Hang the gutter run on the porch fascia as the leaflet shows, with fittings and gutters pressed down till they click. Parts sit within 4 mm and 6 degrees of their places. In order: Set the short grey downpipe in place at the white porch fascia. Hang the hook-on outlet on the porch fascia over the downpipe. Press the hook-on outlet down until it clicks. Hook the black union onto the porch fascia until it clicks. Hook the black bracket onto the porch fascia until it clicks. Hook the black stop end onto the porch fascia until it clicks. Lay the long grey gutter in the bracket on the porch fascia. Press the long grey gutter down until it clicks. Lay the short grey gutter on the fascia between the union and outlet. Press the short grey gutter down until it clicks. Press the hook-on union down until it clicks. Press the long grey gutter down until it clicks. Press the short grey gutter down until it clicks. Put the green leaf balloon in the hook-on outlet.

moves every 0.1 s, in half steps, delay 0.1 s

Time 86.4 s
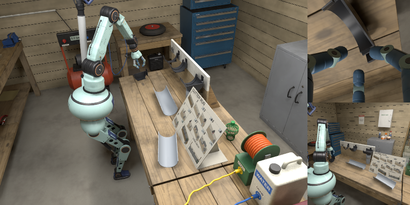C536 R451735715517598507557484581036t500474647i523513647m478513647e418607660

hold
R501500498500500500500
hold
hold
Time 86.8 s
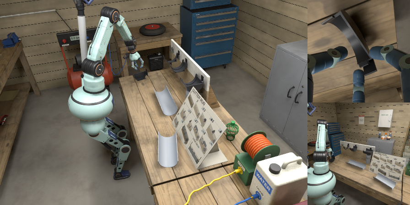C536 R449737716516598507554485583036t500474647i523513647m478513647e418607661

R502524501
R503548499
R506562502
R508560503
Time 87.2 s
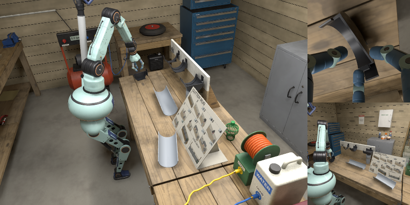C536 R449744716516599507555485582036t500474647i523513647m478513647e421612666

R506556502
R505550503
R507544505
R507536505
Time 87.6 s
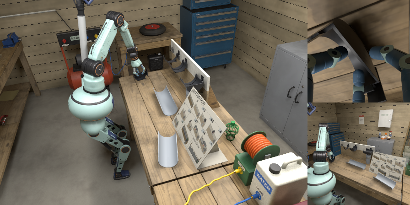C536 R451755717515599507555485583036t500474647i523513647m478513647e425619672

R503522502
hold
hold
hold
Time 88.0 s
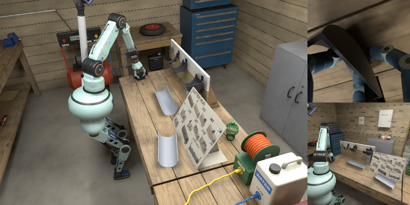C536 R451759717516599507555485582036t500474647i523513647m478513647e426621673

Rt500505500i495497500m505497500
hold
Rt500505500i495497500
Rt500505500i495497500m505497500
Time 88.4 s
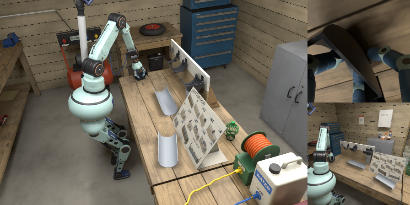C536 R451759717516599507555485582026t500478647i518511647m482511647e426621673

Rt500505500i495497500m505497500
Rt500505500i495497500m505497500
Rt500505500i495497500m505497500
Rt500505500i495497500m505497500
